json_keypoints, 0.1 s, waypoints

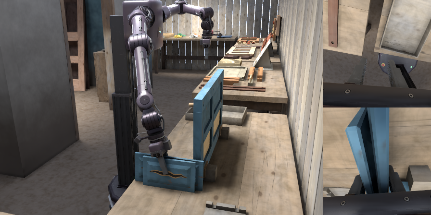R 300 -748 77, 31 -15 -94, 12 99 -11, 36. L 388 302 377, -1 0 -100, 0 -100 0, 40. Base. Camera 517 -1850 692, -20 93 -30, 98 20 -3
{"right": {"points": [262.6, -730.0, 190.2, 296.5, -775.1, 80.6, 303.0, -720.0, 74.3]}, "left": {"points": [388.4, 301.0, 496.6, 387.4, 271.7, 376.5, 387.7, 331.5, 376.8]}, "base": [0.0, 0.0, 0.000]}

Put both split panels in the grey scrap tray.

{"right": {"points": [261.9, -729.2, 192.3, 298.1, -755.7, 80.5, 300.5, -736.0, 78.4]}, "left": {"points": [388.7, 300.6, 495.8, 388.6, 271.9, 375.5, 388.8, 331.6, 376.1]}, "base": [0.1, 0.5, 0.000]}
